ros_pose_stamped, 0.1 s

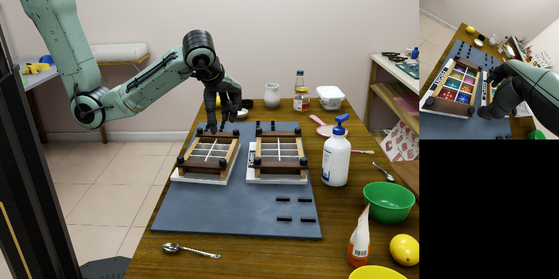R 487 -62 197, 0 0 -100, 64 77 0, 70, tips 19 11 149, 31 101 150, 8 100 150, -13 49 80. Base. Camera 306 -961 577, 14 89 -43, 98 -19 -7
pose: {position: {x: 0.4870, y: -0.0616, z: 0.1970}, orientation: {x: -0.342, y: -0.940, z: 0.000, w: 0.000}}
gripper: {position: 0.0700}
thumb: {thumb_x: 0.0194, thumb_y: 0.0115, thumb_z: 0.1489}
index: {index_x: 0.0310, index_y: 0.1010, index_z: 0.1504}
middle: {middle_x: 0.0078, middle_y: 0.1001, middle_z: 0.1500}
ring: {ring_x: -0.0133, ring_y: 0.0486, ring_z: 0.0796}
base: {forward: 0.0000, left: 0.0000, turn_left: 0.000}

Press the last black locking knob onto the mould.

finished: true
